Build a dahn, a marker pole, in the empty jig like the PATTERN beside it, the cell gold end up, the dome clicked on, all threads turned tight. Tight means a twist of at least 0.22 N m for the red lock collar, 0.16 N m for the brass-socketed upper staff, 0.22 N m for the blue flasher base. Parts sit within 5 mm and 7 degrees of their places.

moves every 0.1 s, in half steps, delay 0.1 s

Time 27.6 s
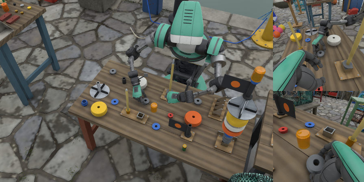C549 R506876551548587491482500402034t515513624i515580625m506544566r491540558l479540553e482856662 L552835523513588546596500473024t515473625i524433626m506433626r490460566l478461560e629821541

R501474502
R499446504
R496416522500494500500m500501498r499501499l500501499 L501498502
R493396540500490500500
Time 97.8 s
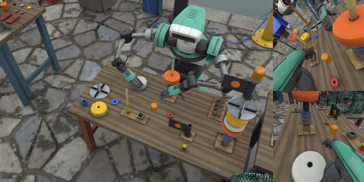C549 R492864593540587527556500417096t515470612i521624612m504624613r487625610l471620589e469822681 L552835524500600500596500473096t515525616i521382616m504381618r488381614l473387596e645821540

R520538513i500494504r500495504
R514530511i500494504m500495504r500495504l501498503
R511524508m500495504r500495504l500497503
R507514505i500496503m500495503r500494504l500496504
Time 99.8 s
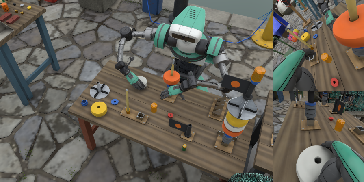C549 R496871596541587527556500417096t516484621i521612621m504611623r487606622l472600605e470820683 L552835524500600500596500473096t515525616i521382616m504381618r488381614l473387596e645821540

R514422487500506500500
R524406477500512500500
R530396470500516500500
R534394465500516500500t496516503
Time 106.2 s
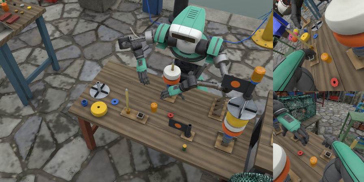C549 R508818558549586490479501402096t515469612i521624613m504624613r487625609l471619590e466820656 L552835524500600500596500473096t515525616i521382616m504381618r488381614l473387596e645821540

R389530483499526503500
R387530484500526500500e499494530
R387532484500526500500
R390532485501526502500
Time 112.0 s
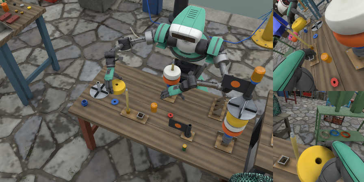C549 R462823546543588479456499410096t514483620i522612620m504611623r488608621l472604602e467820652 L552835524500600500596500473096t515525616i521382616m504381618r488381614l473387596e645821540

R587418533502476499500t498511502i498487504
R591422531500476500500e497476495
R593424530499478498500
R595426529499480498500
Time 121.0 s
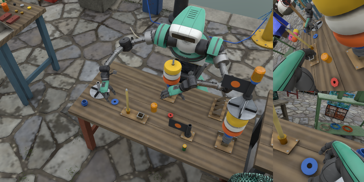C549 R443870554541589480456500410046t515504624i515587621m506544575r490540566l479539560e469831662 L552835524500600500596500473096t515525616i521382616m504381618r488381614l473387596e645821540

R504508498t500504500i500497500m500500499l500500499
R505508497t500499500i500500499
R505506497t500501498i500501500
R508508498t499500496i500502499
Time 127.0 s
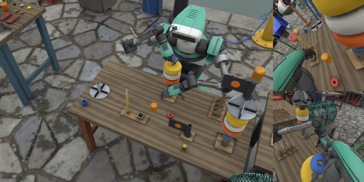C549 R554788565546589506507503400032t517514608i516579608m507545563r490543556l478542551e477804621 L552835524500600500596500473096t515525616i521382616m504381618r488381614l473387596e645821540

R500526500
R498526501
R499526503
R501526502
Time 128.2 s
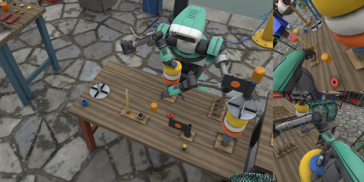C549 R554797565546589506507503400036t517512611i515581612m507545563r490543556l478542551e475808624 L552835524500600500596500473096t515525616i521382616m504381618r488381614l473387596e645821540

Rt499500501i500504504 L500500500
R502504499503500501500t500500501i500504503
Rt500501500
Rt501500500i499504502
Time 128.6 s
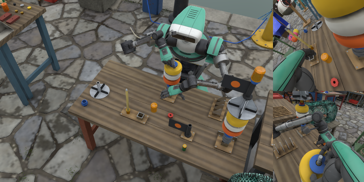C549 R554796565546589506507502400039t517510615i516582616m507545563r490543556l478542551e475807624 L552835524500600500596500473096t515525616i521382616m504381618r488381614l473387596e645821540

Ri498504501
hold
Lt500499501i501502502r500502500
Ri499504501 Lt500495503i501505504m501504502r500524505l499505504
Lt501491506i502510507m501508506r500561492l502538511
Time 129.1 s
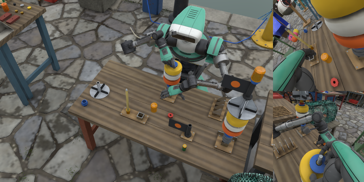C549 R554796565546589505507502400039t517510615i515583616m507545563r490543556l478542551e475807624 L552835524500600500596500473096t515525616i521382617m504381618r488381614l473387596e645821540

Ri499504500 Lt502489506i502511506m502511507r502573466l505567493
Lm501509505r503552450l506566464
Ri498503500 Lt499495502l505536454
Lr501504485l502508469
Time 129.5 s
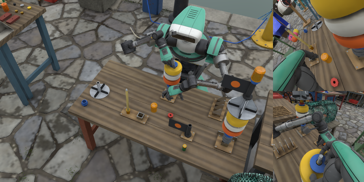C549 R554796565546589505507502400040t517510615i515584615m507545563r490543556l478542551e475807624 L552835524500600500596500473096t517514622i523395625m506391624r489457586l477453592e645821540

Lr500500498
Lr500500498
R497506499t499498503i499506505m500500502r500499501l500499501 L500504500t500497501i501500500m500504501r500500496l500500498
R481496498t499495506i500507508m500499506r500499502 L500518496500502500500t500492502i500506500m500510501r500500496l500500499
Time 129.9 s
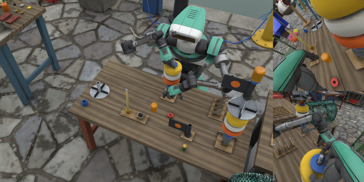C549 R554796565546589505507502400040t517510615i514585615m507545563r490543556l478542551e475807624 L552835524500600500596500473096t515513623i523398626m506393625r490460570l479461561e645821540

R461488497t499498503i500503503r500498506l501498505 L497538490t500488501i500509499m500513500
R438490492t499502497i500499499m499499505 L497562486500504500500t500489501i500508499m500511500
R421494489500504500500i500496496 L497576484500506500500t499489500i500508500m501511500
R410514488499506503500i500496496m500500503r500499503l500500503 L498580483500508500500t499489500i500505500m501512500
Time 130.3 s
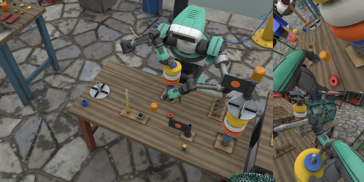C549 R544794564546589506507503400042t516509617i515587619m506544569r490541561l479540555e473809629 L551845521500600500596500471077t515500625i523408625m506407625r490460566l479461560e646826541

R404536487500508504500m500500504r500499503l500500502 L498576483500506500500t500490500i500505500m500505500
R402548486500512504500 L499562485500504500500t500497500i500503500m500505500e501518506
R401548488500514504500t499500500r500500502l500500502 L500544491500504500500t500497500i500505500e502510504
R400546496499520507500m500500501r500500502 L502520495t500499500i500501500
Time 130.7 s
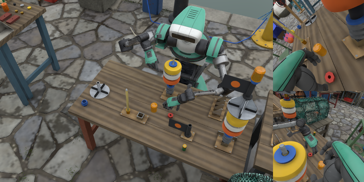C549 R525800561544590503501503400039t516510615i515584616m506543573r490540564l478540558e469813637 L551859518500600500595500467061t515491625i523413625m506415625r490460566l479461560e645830542

R399546498498526510500e485508570 Lt501491499i500504500m500505499r500500498l500500498
R400542500499530512500 Lt500499500i500502500m500501500r500499500l501500500
R400538500499532512500 Lt500494500i500505500m500503500r500500499l500500499
R407534496499528512500 Lt500503500i500501500m500498500r500500501l500500501
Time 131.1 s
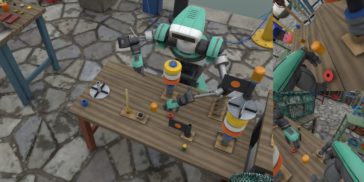C549 R503810560538592495483502402039t515510615i515584616m506543574r490540566l478539559e466816652 L551862518500600500594500466052t515486624i523417626m506420625r490460565l479461559e646831543

R416530492500522509500
R435522490501516506500 Li500498500
R454516492500510504500 Lt500502500
R476508496
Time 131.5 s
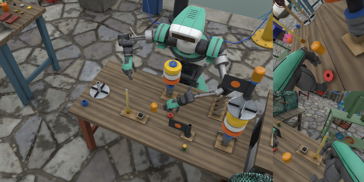C549 R484817558531594489466500406039t515510615i515584616m506543574r490540566l478540559e466816658 L551862518500600500594500466055t515488624i523418626m506418625r490460566l478461559e646831543

hold
R502498499
R502498499
L500504500
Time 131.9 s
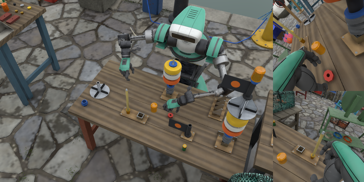C549 R482818558530595488465500406039t515510615i515584616m506543574r490540566l478540559e466817658 L551862518500600500594500466056t515489624i523418626m506418625r490460566l478461559e646831543

L498522501500502500500
L498542501t500497500i500502500m500503500
L498554501500502500500t500495500i500505500m500505500
L500554500t500495500
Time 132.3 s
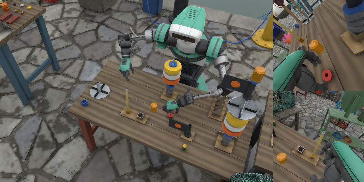C549 R482818558530595488465500406039t515510615i515584616m506543574r490540566l478540559e466817658 L551868518500600500594500465054t515488624i523418626m506419625r490460566l478461559e645834544

L500546500t500495500i500505500m500505500
L501534502t500496500i500505500m500505500
L501518502t500496500i500505500m500505500
Lt500496500i500505500m500505500
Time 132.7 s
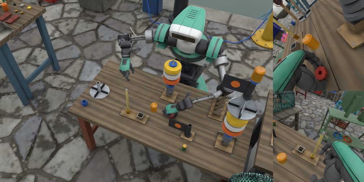C549 R482818558530595488465500406039t515510615i515584616m506543574r490540566l478540559e466817658 L551877518500600500594500465041t515482624i523425626m506426625r490460566l478461559e646837545

Lt500496500i500505500m500505500
Lt500496500i500506500m500505500
Lt499500500i500506500m499500500
Lt500499500i500501500m500501500
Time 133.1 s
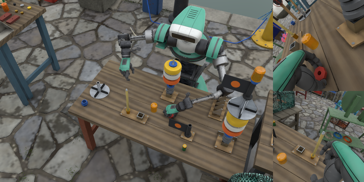C549 R482818558530595488465500406039t515510615i515584616m506543574r490540566l478540559e466817658 L551878518500600500594500465034t515479625i523429626m506430625r490460566l478461559e646837545

L500500500t500490498i500504499m500504499r500500499l500500499
Lt502481496i499507498m500508498r500500497l501500497
Lt502476494i499510497m500510496
Lt502478494i499511497r500500497
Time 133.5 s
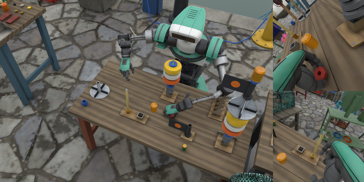C549 R482818558530595488465500406039t515510615i515584616m506543574r490540566l478540559e466817658 L551878518500600500594500465032t515478624i524431626m506431625r490460565l479461558e646837545

Lt501481496m500510497r500500497l501499498
Lt501485497i499508498m500508498l501499498
Lr500500497l500500498
Lt501484496r500500497l500500498
L500496500l500500498
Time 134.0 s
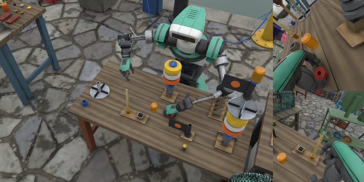C549 R482818558530595488465500406039t515510615i515584616m506543574r490540566l478540559e466817658 L551878518500600500594500465031t515478625i524431625m507431625r490460560l479460554e645837545

L501476502r500499497l500499498
L501450502
L501426506500498500500e504470489
L502408513500496500500t502484496r499499499l500499499e505462488
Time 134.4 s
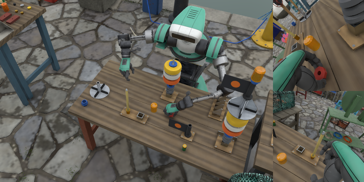C549 R482818558530595488465500406039t515510615i515584616m506543574r490540566l478540559e466817658 L551871518500600500594500465031t515478624i524431625m507431625r490459557l479459552e646834544

L503396516500494500500e504460489
L502392517500492500500e499460489
L502400517502492499500r500498499e497462488
L501412515502494499500e493464490
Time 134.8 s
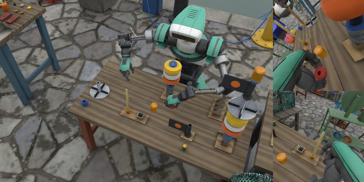C549 R482818558530595488465500406039t515510615i515584616m506543574r490540566l478540559e466817658 L551848521500600500595500470031t516478624i524431625m507431625r490459557l478459551e646825541

L502432513500496500500
L502450508
L502476504500498500500
hold
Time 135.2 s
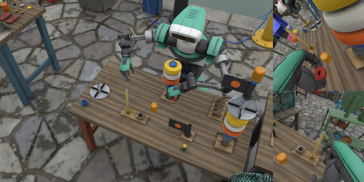C549 R482817558530595488465500406039t515510615i515584616m506543574r490540566l478540559e466817658 L552835523500600500596500472031t516478624i524431625m507431625r490457556l478459551e645821540

L500500500
hold
R501496502 L501496502
R501488502e502492499 L499488503e495498504
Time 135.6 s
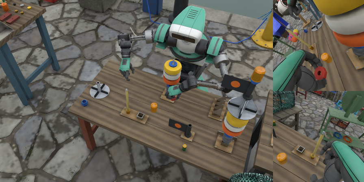C549 R482818558530595488465500406039t515510615i515584616m506543574r490540566l478540559e466817658 L551835523500600500596500473031t516478624i524431625m507431625r490457556l478459551e645821540

R502472504e505484497 L501474502498500501500e489490510
R503458505498500501500e511474499 L502458504e488476517
R503452505e513466498 L502448504498500501500e488464521
R501444502e515460495 L501442502e486456520
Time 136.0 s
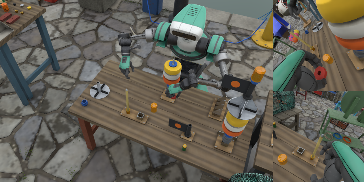C549 R482812558530595488465499406039t515510615i515584616m506543574r490540566l478540559e467813658 L551829524499600500596500473031t516478624i524431625m507431625r490457556l478459551e643818542

R500448500e513458496 L501448502e487456520
R502458499500500500500e513460500 L500458500e492456520
R500460500e512460503 L500462500e492456520
R500458500e512460503 L500458500e494454519
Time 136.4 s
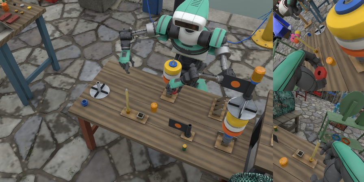C549 R482801559530595487465499406039t515510615i515584616m506543574r490540566l478540559e470804657 L552818524499600499596500473031t516478624i524431625m507431625r490457556l478459551e641808546

R500462500e512460503 L500460500e494456519
R502464499e512460503 L500462500e494456519
R500462500e512460503 L500462500e494456519
R500466500e512462503 L500464500e494456519
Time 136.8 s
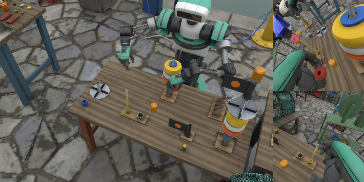C549 R482791559530594487465498406039t515510615i515584616m506543574r490540566l478540559e473793657 L552808524499600499596500473031t516478624i524431625m507431625r490457556l478459551e639796551

R500464500e513462500 L500464500e492458520
R500462500e513460500 L500462500e490456520
R500462500e515460499 L500462500e490454520
R500464500502500499500e514460497 L500462500e490454520
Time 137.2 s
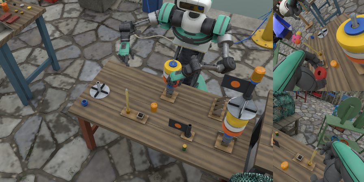C549 R482784558530595487465499406039t515510615i515584616m506543574r490540566l478540559e475787657 L552801524499600499596500473031t516478624i524431625m507431625r490457556l478459551e637789555

R499470498e514464497 L499468498500500500500e487458520
R499482498e515472499 L499480498e487466520
R499494498e513490498 L499494498502500499500e489484514
R499500498 Le492500506
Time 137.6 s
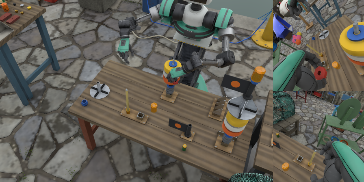C549 R482777558530594488465500406039t515510615i515584616m506543574r490540566l478540559e479779657 L552794524500600500596500473031t516478624i524431625m507431625r490457556l478459551e634779560

hold
R499496498 L499496498
hold
hold
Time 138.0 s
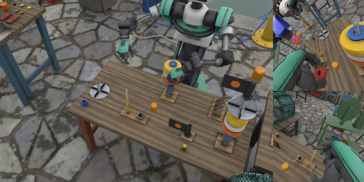C549 R482778558531594488465500406039t515510615i515584616m506543574r490540566l478540559e479780657 L551795523500600500596500473031t516478624i524431625m507431625r490457556l478459551e634780560

L501488515500496500500
L501478535500488500500
L505464560498480501500
L506450581498472501500t501483496i498509498m499509497
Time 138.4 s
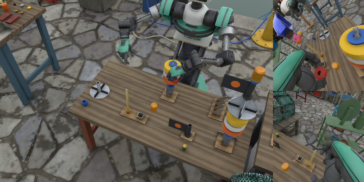C549 R482778558530594488465499406039t515510615i515584616m506543574r490540566l478540559e479779657 L551793527500600500597500477031t516478624i524431625m507431625r490457556l478459551e635781560

L507444592500470500500t501481496i498510498m499510497
L505444593500470500500t501479495i498511498m499511496
L505452578500474500500t501478494i499512497
L503466556502480499500
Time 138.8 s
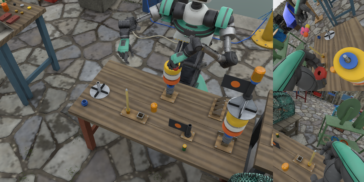C549 R482778558530594488465499406039t515510615i515584616m506543574r490540566l478540559e479779657 L553780547500600499600500500031t516478624i523431626m506432625r490457556l478459551e641783560

L501480533502488499500i499511497
hold
Lt500481496i498509498m500509497
L500498500t500484496i499507498m500508497
